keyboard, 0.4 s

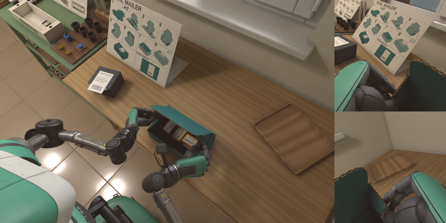R 46 747 290, 24 58 78, 97 -10 -22, 0, tips 16 37 124, 25 54 126, 7 50 125, -10 43 56, -22 42 50. L -121 741 424, 70 58 41, 43 11 -90, 0, tips 15 -36 124, 21 -53 126, 4 -48 124, -12 -46 122, -28 -49 109. Base. Camera 870, -8 86 51, 100 9 0

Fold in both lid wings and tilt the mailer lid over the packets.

R> a4 f14 s5 i6 l5 x1 L> a4 f12 s4 i6 l5
